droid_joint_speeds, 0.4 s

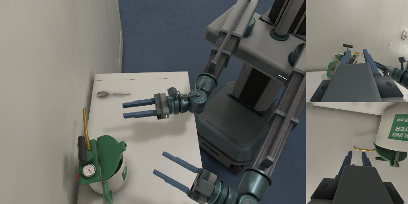R joints -15 85 108 -88 -55 -91, 807 -164 1005, 77 -64 -3, 64 77 0, 30. L joints 8 182 188 107 -80 -73, 888 66 1078, 31 -91 28, -92 -21 33, 40. Torso joints 523. Camera 1083 219 1701, -42 -40 -81, -68 73 0

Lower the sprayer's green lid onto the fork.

done
